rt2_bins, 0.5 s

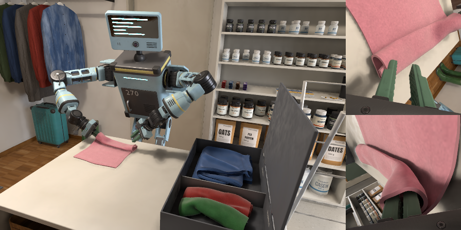R 398 -108 837, -10 80 -59, 3 -59 -81, 3. L 407 111 885, 1 -69 -72, -58 -59 56, 20. Base. Camera 1450 672 1467, -89 -28 -35, -32 95 4

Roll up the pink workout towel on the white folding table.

0 128 128 128 128 128 128 255 126 114 126 142 90 77 202 128 128 128
